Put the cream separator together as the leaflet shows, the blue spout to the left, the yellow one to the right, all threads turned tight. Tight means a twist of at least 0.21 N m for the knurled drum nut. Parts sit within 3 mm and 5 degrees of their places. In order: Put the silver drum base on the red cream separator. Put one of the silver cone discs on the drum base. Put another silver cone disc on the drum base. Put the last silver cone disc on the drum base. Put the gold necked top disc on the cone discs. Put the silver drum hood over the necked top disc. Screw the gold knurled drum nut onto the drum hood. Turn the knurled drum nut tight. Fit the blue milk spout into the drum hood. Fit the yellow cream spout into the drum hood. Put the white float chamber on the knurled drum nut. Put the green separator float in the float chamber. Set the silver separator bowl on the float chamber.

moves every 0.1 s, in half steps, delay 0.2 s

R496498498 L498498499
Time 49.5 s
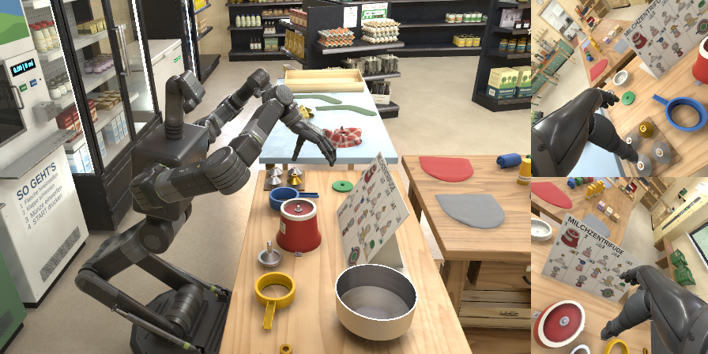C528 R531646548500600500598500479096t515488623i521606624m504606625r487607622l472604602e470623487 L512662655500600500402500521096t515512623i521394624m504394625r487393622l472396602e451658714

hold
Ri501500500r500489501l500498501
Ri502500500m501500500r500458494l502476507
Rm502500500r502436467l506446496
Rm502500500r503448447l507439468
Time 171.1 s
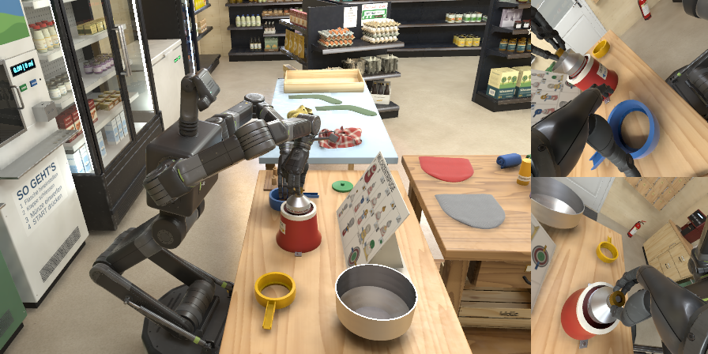C528 R520681562500600499451499413024t513527624i524566625m505567625r490543555l478542550e487619525 L508714621500600500508500600096t515534609i521374611m504373611r487374609l471379589e479656713

Rt501498500i500502500m500502500 L498528499t500496502i500505504m500504504l501505505
Rt501493500i500506500m500506500r500499502l500499501 L498518499i500504504m500504504r500504504l500505505
Rt501491500i500509500m500508500r500498504l500499503 Lt500498502i500503503m500504504r500505503l500505504
Rt501493500i500506500m501505500r500498507l501498506 L496500498i500506504m500505504r500505503l500505504
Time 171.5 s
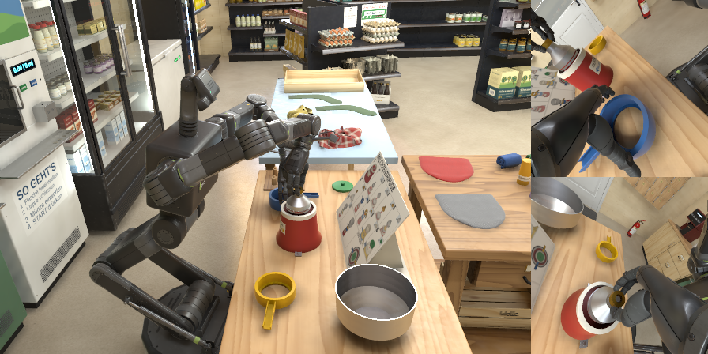C528 R520681562500600500450500413029t513525624i524569625m505569625r490543555l478542550e487619525 L508722621499600500508500600096t515529612i521379614m504376613r487379613l472383593e480657713

Rt501497500m501502500r500500505l500500504 Lt500499501i500507504m500505504r500506504l500505504
Rr500500502l500500502 Lt500498501i500506504m500506504l500505504
Rr500500502l500500502 Lt500496503i500500499m500506504r500504503l500504503
Rr500500502 Li500499499m500506503r500505503l500506504
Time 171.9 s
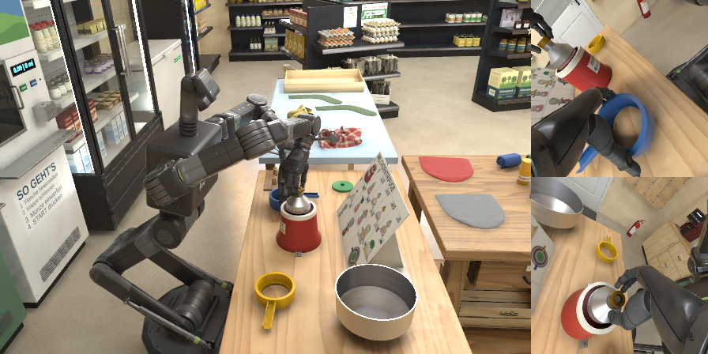C528 R520681562500600500450500413044t515517624i524576625m506576625r490541562l478540555e487619525 L508723621500600500508500600096t515527614i521384619m504382619r487385616l472390598e480658713

Rr500500502 Lt500501499m500506503r500506503l500506503
Rr500500502l501500502 Lt500502498m500501500r500503501l500503502
L498498499t500495502i500502501m500502500l500497498
Lt499488505i500504502
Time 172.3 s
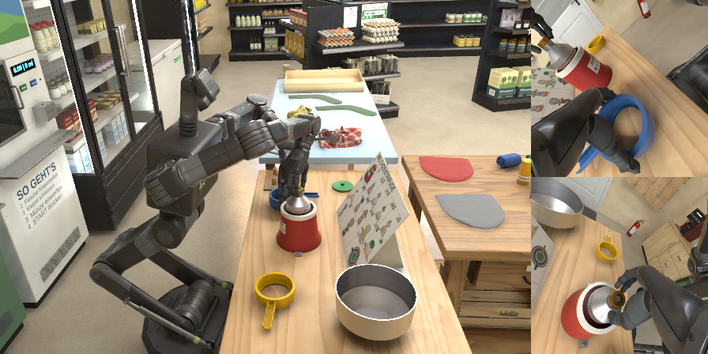C528 R520681562500600500450500413044t515517624i524576625m506576625r490541564l478540557e487619525 L508723621500600500508500600096t515524617i521385618m504387622r488391620l472397603e480658713

Rr500499501l500499501 Lt500486506i500505502m500503501
Lt499491503m500505501r500501501
R496492498 Lt499494502i500506502m500507502r500503501
R497468496e487474511
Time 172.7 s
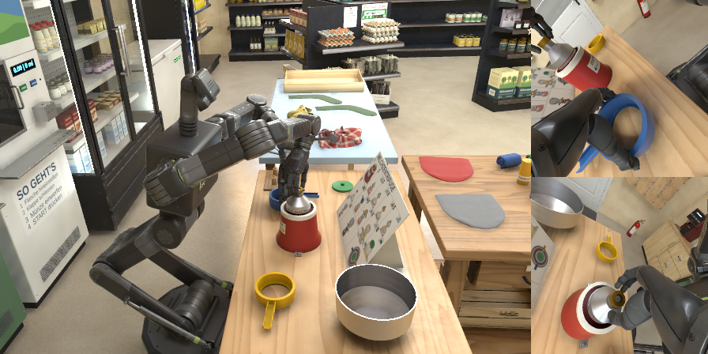C528 R520681562500600500450500413044t515517624i524576625m506576625r490541565l479540559e487619525 L508723622500600500508500600096t515519619i521385619m504386622r487390620l472396603e480658713

R497446494500498500500t500497500i499504500m500504500e475454514 Lr500504501
R491444482500490500500t500491500i499509500m500510500e470452500
R486456470500478500500t500486500i500514500m500515500e470460480 Lt498495501m500507501
R485474460500470500500t500483500i500516500m500517500e469462470
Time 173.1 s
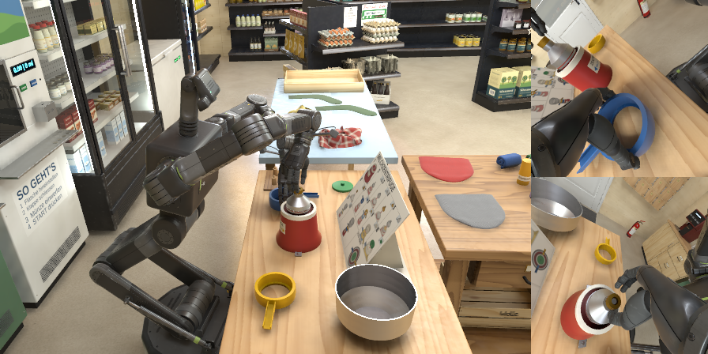C528 R520675562500600500451500413045t515517624i524577625m506577625r490540566l478539560e484614526 L508723621500600500508500600096t516519619i521385618m504386622r487391620l472396603e480658713

R485486456500466500500t501484501i500517500m500517500e465462468
R483494455500464500500t501485499m500515500e468472458
R481498454500464500500t500490499m500510500e473484449 L498492499
R484502453500464500500i500505499e476490447 L499468497t497496501r501503501
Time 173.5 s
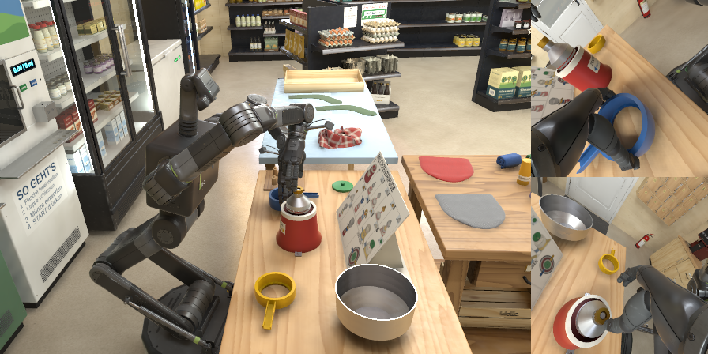C528 R518669554500600500469500405083t515498625i524596625m506596626r490540566l478539560e477605520 L508723621500600500508500600096t516519619i521386619m504387622r487391620l472396602e480657713

R485508456500464500500e478496448 L500440491498498499500
R484514458500464500500e479502446 L501426478501486498500
R484518458500464500500e483514439 L503424465500474500500
R486520459500464500500e483518439 L506424454500466500500
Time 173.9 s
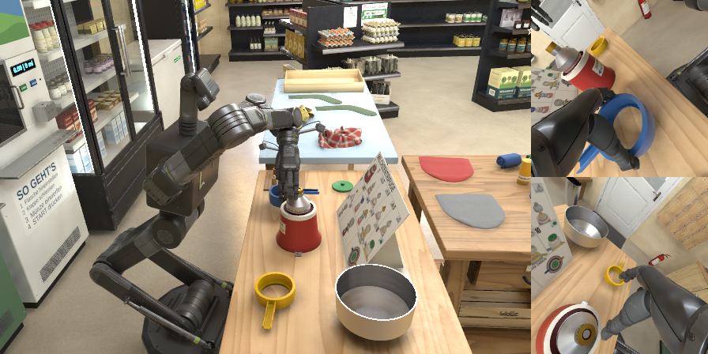C528 R515670544500600500497500400096t515488623i524606624m507606626r490540566l478539560e471602509 L509717621500600499507501600096t515520619i521386619m504387622r488391621l472396602e480656713

R486526459500466500500 L508428446500464500500
R485528460500466500500 L508432443500464500500
R485526460500464500500 L508432446500462500500e548456460
R485526460500464500500 L507432445500462500500
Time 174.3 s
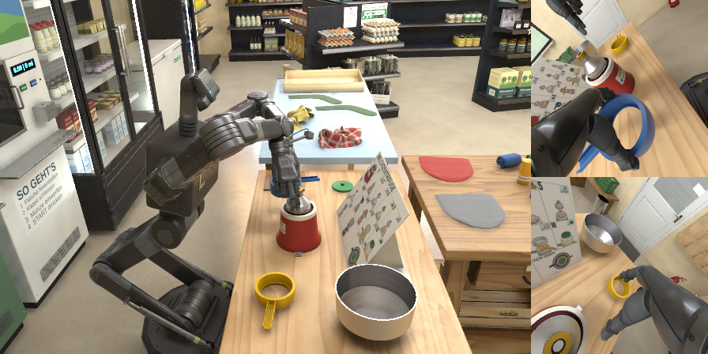C528 R512675535500600500523500403096t515488623i524606624m507606626r490540566l478539560e467606495 L510701612500600500484500599096t515520619i521386619m504387622r488391621l472396602e485652710

R484526462500464500500 L507432445500462500500
R485528460500464500500 L507430445500462500500
R485528460500464500500 L508430446500462500500
R485528460501464498500 L508430443500460500500e537430431
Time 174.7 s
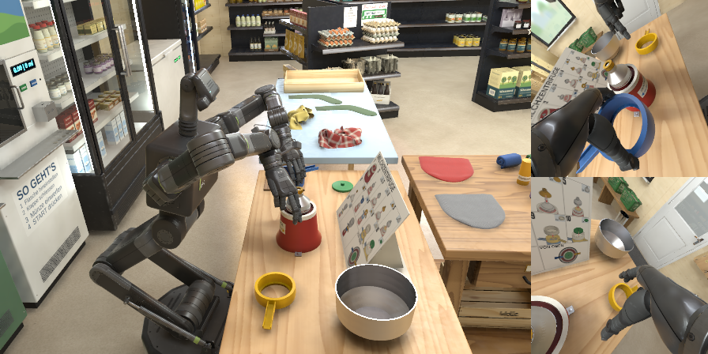C528 R509681527499600500549500413096t515488623i524606624m507606626r490540566l478539560e461610483 L512687600500600500457500590096t515520619i521386619m504387622r488391621l472395602e496642700

R485526460501466498500 L507432445498462499500e526428430
R483528459500464500500 L507432445498462499500
R484528462500464500500 L507434445500462500500
R486528463500464500500e436542450 L508446443500462500500
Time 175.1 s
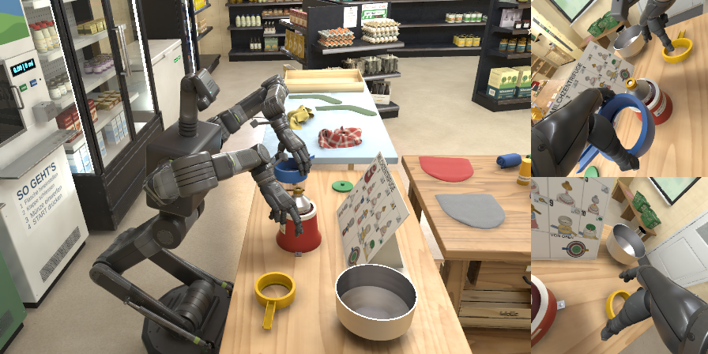C528 R506688519500600500570500429096t515488623i524606624m507606626r490540566l478539560e451618470 L514672588500600500433500575096t515520619i521386619m504387622r488391621l472395602e504628686

R486526463500464500500 L510462439500464500500t499496501i500506503m500507502r500504501
R486524463501464498500 L511488436501464498500
R486528463501464498500e424568460 L511514433501464498500
R486528463500464500500e424576464 L509540441500468500500
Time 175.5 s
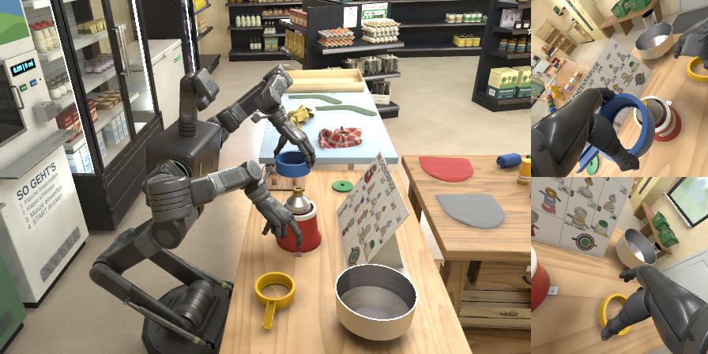C528 R504694510499600500587501451096t515488623i524606624m507606626r490540566l478539560e437627459 L517661575500600500415500553096t515520619i521386619m504387622r488392621l472395602e507614668

R486526463500464500500e425572474 L508556455500474500500e512498427
R487526464500466500500 L505562478498486499500e512510452
R487526466498464499500 L501560494
R486526467498464499500 L498546504
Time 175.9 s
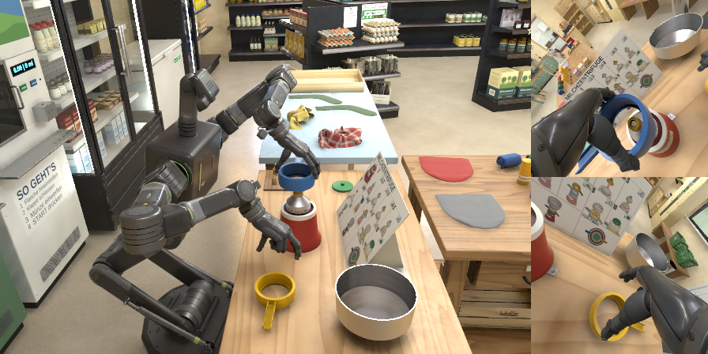C528 R501700502499600501597501476096t515488623i524606624m507606626r490540566l478539560e421642452 L519669562499600501405499531096t515520618i521387619m504388623r487392621l472395602e510611648

R487528468500466500500 L498530504
R490532476500476500500 L497514501
R493534483500486500500
R495530493500494500500
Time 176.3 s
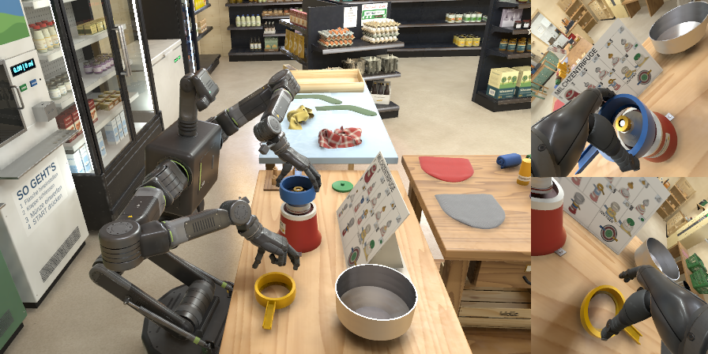C528 R498707494499600500600501502096t515488623i524606624m507606626r490540566l478539560e408651450 L519679561500600500404500529096t515520618i521387619m504388623r487392621l472395602e512615645

R498524499
R498512504
hold
hold
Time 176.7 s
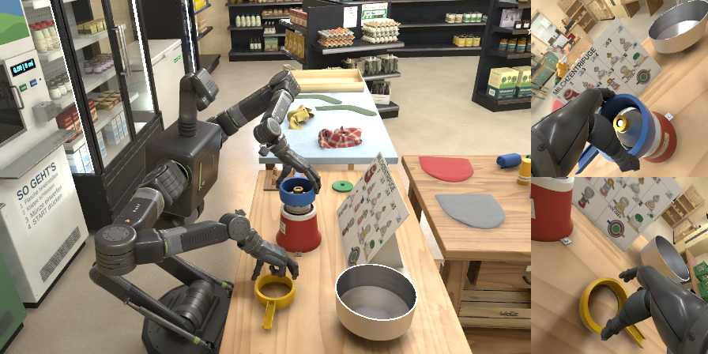C528 R497714491499600500600501509096t515488623i524606624m507606626r490540566l478539560e406654451 L519680561500600500404500530096t515520618i521387619m504388623r487392621l472395602e513615645

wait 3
R500496504 L500496504
hold
L500498504
L498498504i499505501r501503501
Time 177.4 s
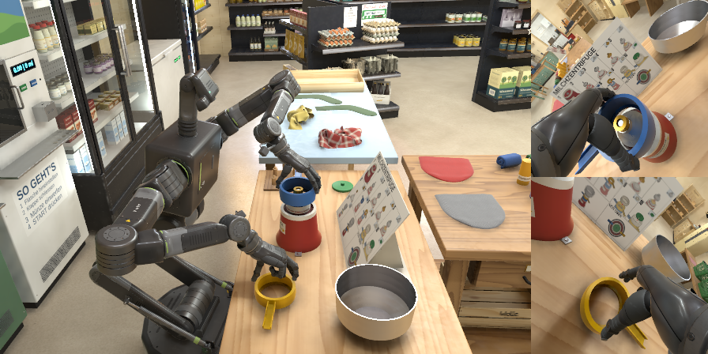C528 R497714492499600500600501509096t515488623i524606624m507606626r490540566l478539560e406654451 L519680561500600500404500530096t515520618i521387619m504388623r487392621l472395602e513615645

R499498502
hold
hold
hold
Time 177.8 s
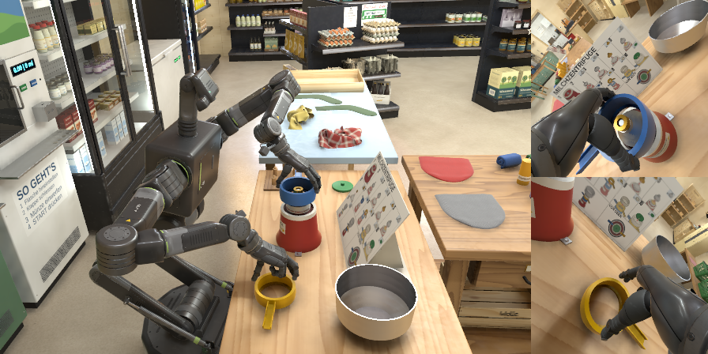C528 R497714492499600500600501509096t515488623i524606624m507606626r490540566l478539560e406654451 L519680561500600500404500530096t516520618i521387619m504388623r488392621l472395602e513615645

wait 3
L499502502
L501508503
L501510503
L499508502
L499508502
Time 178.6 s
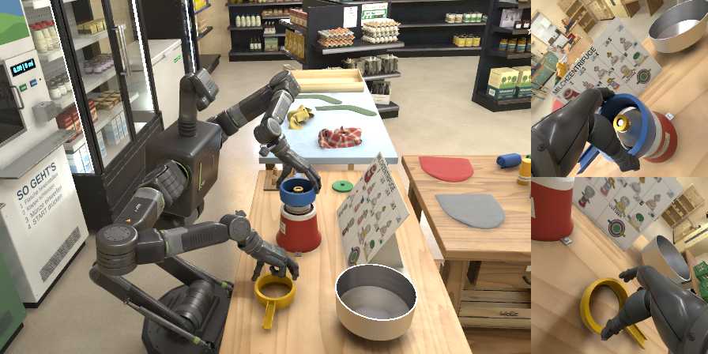C528 R497714492499600500600501509096t515488623i524606624m507606626r490540566l478539560e406654451 L520681561500600500404500530096t516520618i521387619m504388623r488392621l472395602e513616645

L499510502
L499510502
L499510502
L498508504
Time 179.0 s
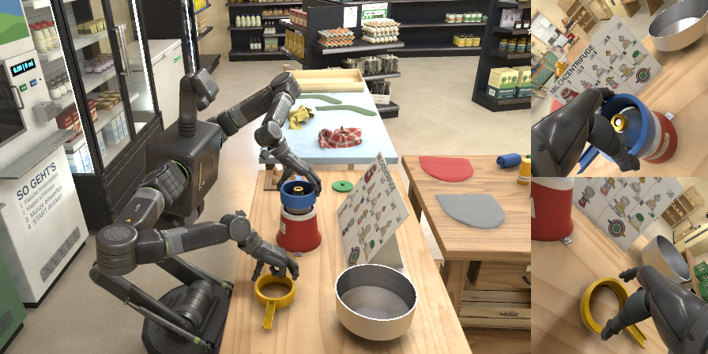C528 R497714492499600500600501509096t515488623i524606624m507606626r490540566l478539560e406654451 L520683561500600500404500529096t516520618i521387619m504388623r488392621l472395602e514617645

L498508504t497495502i500504502
L499508502
L499510502
L499510502e499500493
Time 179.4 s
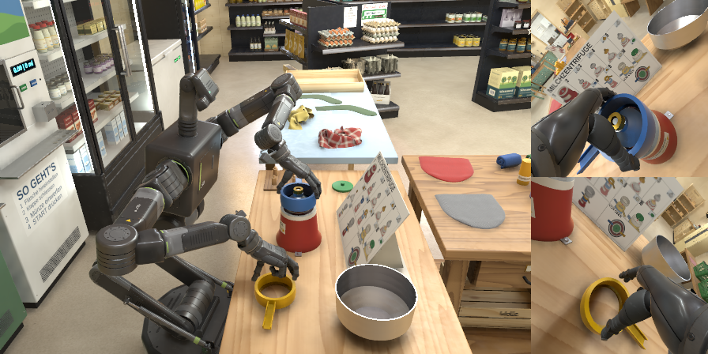C528 R497714492499600500600501509096t515488623i524606624m507606626r490540566l478539560e406654451 L520686561500600500404500530096t515521618i521387619m504388623r488392621l472395602e514618644

L498508504
L498508504
L499508502
L499508502
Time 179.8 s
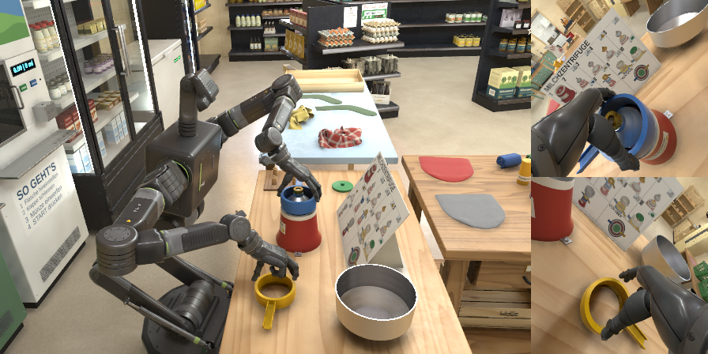C528 R497714492499600500600501509096t515488623i524606624m507606626r490540566l478539560e406654451 L520689561500600500404500530096t515521619i521387619m504388623r488392621l472395602e515618644

L499506502
hold
L496500503
hold
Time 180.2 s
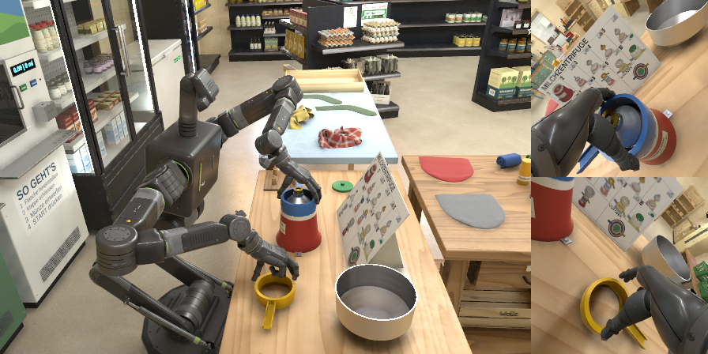C528 R497714492499600500600501509096t515488623i524606624m507606626r490540566l478539560e406654451 L520691561500600500404500529096t515521619i521386619m504388623r488392621l472395602e515620643

L499498502
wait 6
Rt500499500i500502500
Rt500492497i499509496m499505497r500499505l501500502
Rt499484492i498515492m499510494r498510530l501501518 Lt499495501i500505502r500503501
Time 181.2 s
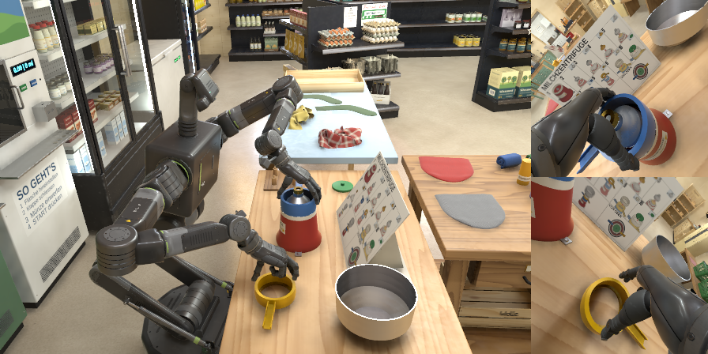C528 R497714492499600500600501509096t515488623i524606624m507606626r490540566l478539560e406654451 L520691561500600500404500530096t515521619i521386619m504387623r488392621l472395602e515620643

Rt502479487i498521485m498519487r496549548l496525542
Rt501483486i498516487m498519486r496581535l490565537
Rt504490490i499510490r498579508l490580509
Rt501496495i500505494m499507494r502546491l493562483
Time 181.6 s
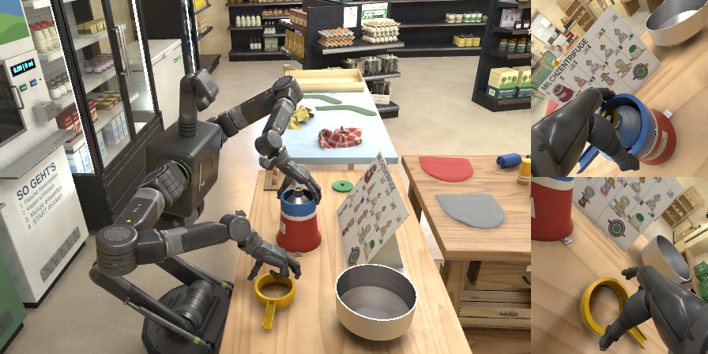C528 R497714492499600500600501509096t515474616i522620618m505616619r488550597l479540581e406654451 L520691561500600500404500530096t515520618i521386619m504387623r487392621l472395602e515620643

Rt499499498r502518491l499527481
Rt497500500i500499501m500499501r501503499l502505495 Lm500506501r501502501
R499508502t498504505i500495505m500495505r500497504l503498502 Lt498498501i500502501m500503501r500501500l500499500
R499526502r500496504 L498500504t500501500i500499500m500499500r500500499
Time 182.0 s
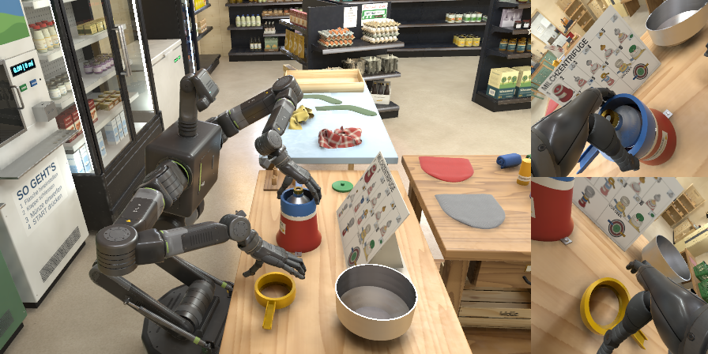C528 R497714492499600500600501509096t517464606i521630607m504630608r487628606l468622587e406654451 L520691561500600500404500530096t515520618i521386619m504388623r487392621l472395602e515620643

R499538502t500504504i500495504m500495504r500496503 Li500499499m500499499r500499499
R499538502499500497500t500501500m500499500r500496503l501498503e504512502 Lt500501499i500499498m500498498r500498499l500498499
R499532502t500504502i500496502m500498500r500494505l501496504e504514502 Lt501502498i500498498m500498498r500498499l500497498
R497526501i500494504m500495504r500495504 Lt500503498i500496498m500497498r500497498l500497498
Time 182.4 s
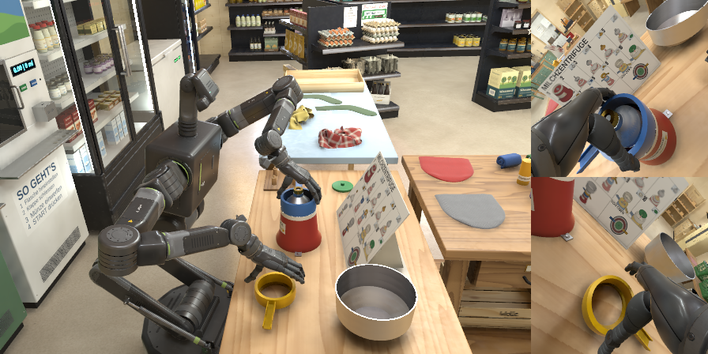C528 R498719492499600500600501509096t515468611i521625612m504625613r487625609l471620589e407654450 L520691561500600500404500530096t515522618i521385618m504386622r487391620l472395602e515620643

R499514502500500500500t500504503i500495504m500496504r500494504l500495505 L499498502t501508495i500491495m500490493r500488492l501492494
Rt500503502i500496503m500496504r500494504l500495504 Lt498506496i500494496m500492493l499488490
Ri500496504m500495504r500495504l500495504 Lt499504497r500489493
Rt500503502i500495504m500494504r500495503l500495503 Lt499501499l499494494
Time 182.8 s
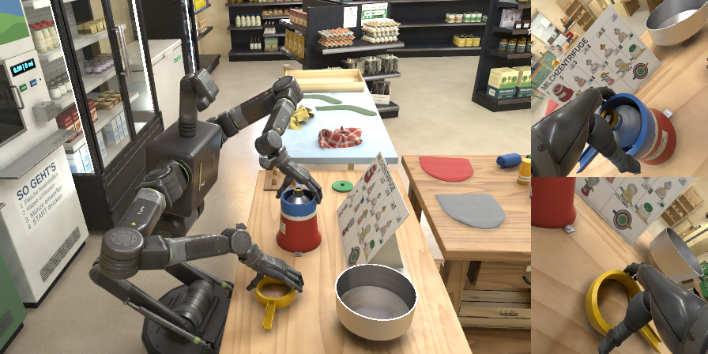C528 R498725492500600500600500509096t515472613i521619616m504621616r487619614l472615594e408656450 L520691561500600500404500530096t516526616i521381615m504382619r487386617l472391599e515620643

Rt500504503i500494504m500494504r500494503l500495503 Ll499497497
Rt500504503i500498501m500494504r500493503l500495504 Ll500498498
Rt500499500i500499500m500494503r500495503l500495504
Rt500498498m500494503r500496502
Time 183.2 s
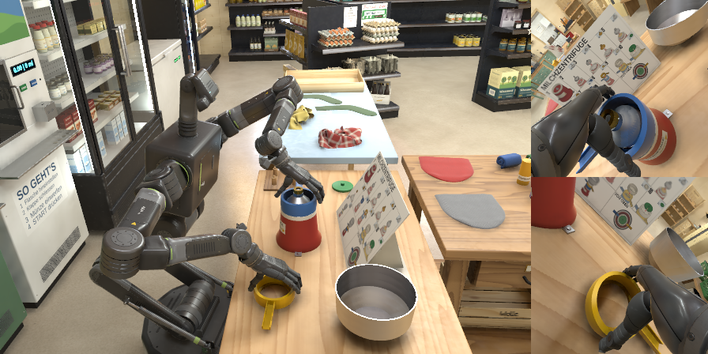C528 R498725492500600500600500509096t515475616i521615620m504615621r487612619l472608599e408656450 L520691561500600500404500530096t515530613i521377613m504376613r487376610l471382591e515620643

Rt500502501i500494503m500499500l500498501
Rt500510504i500493503
Rt500514506i500492504m500499500r500499500
Rt500513505i500491503m500497500
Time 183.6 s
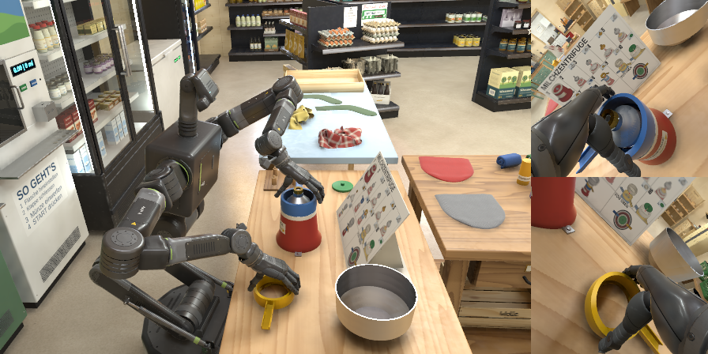C528 R498725492500600500600500509096t515474615i521614620m504611624r487607621l472603603e408656450 L520691561500600500404500530096t515530613i521377613m504376613r487375610l471380589e515620643

R499500502t499509503m500495501r500497501
R499484502t497507502r501496501 L499482502
R502456505i499490504m500493501 L499454502
R505428521 L500424504
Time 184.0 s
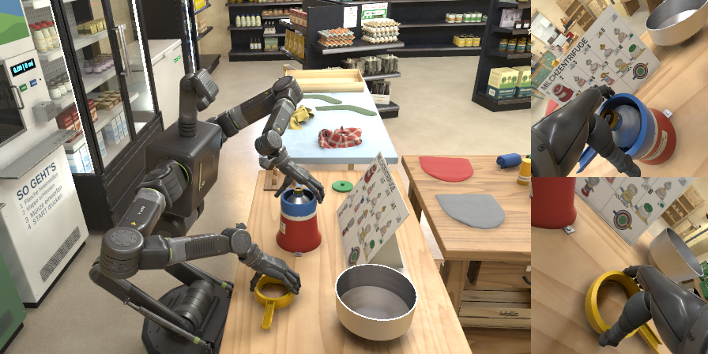C528 R497725492500600500600500509096t516480619i522614620m504613623r487609621l473600604e408656450 L520691561500600500404500530096t515530613i521377613m504376613r487375610l471380589e515620643

R512412542498498499500 L500406509
R517410561500496500500 L514420530e478470542
R522414573500496500500 L536452560500502500500
R524420578500496500500t497506501m501494501 L551484584
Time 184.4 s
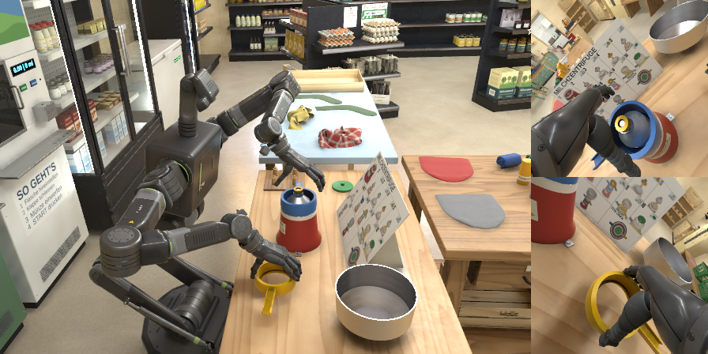C528 R499712496500600500600500509096t516480619i522614620m504613623r487609621l473600604e409654450 L520677562500600500404500529096t515530613i521377613m504376613r487375610l471380589e512615647

R524422578500496500500e574444514 L553504592500502500500
R522420577500496500500e575438521 L553512592500504500500
R521420575500496500500e573434529 L553514592
R521420575500496500500 L554514590500502500500
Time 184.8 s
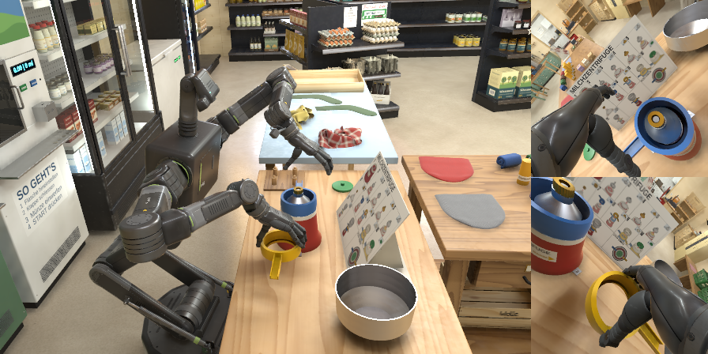C528 R504695512500600500599500512096t515480619i522614620m504612623r487608621l473600604e425644452 L530672577500600500405500531096t515530613i521377613m504376613r487375610l471380589e509617665

R521420577500496500500 L554514590501502498500
R521422577500496500500 L558516587501504498500e471538568
R523422576500496500500 L562518583
R525432581500496500500t497506502i498490504r502496501 L566522576500502500500
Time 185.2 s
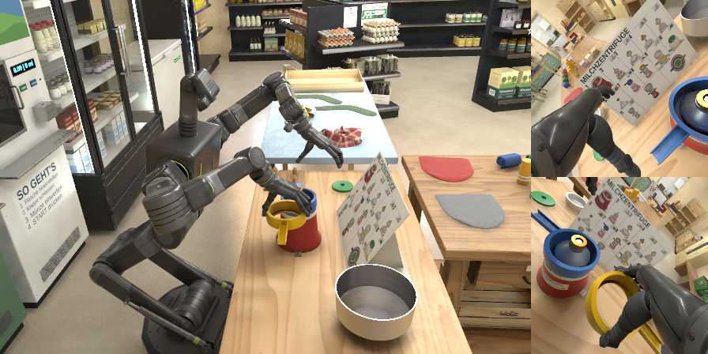C528 R509678528500600500599500515096t515480619i522614620m504612623r487608621l473601604e440630459 L542675597500600500406500533096t515530613i521377613m504376613r487375610l471380589e505627684

R526450588500496500500e563448565 L572530570500502500500
R527480594501496498500e564458568 L578534562500502500500
R529512595501494498500e567474570 L582536555501504498500
R522538573 L583538544
